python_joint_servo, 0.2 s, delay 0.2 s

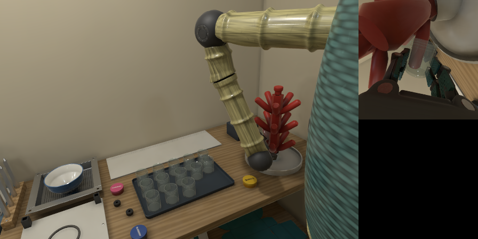R joints 97 -5 -5 121 55 88 -24, 564 -414 112, 58 -79 -19, 47 52 -71, 50. Torso joints 819. Camera 72 430 673, 70 -58 -42, -67 -74 -9
arm.servo_j([1.685, -0.088, -0.079, 2.104, 0.953, 1.537, -0.415])
arm.gripper.move(0.050)
torso.move(0.819)

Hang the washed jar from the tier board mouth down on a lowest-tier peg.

arm.servo_j([1.680, -0.087, -0.081, 2.101, 0.952, 1.537, -0.414])
arm.gripper.move(0.041)
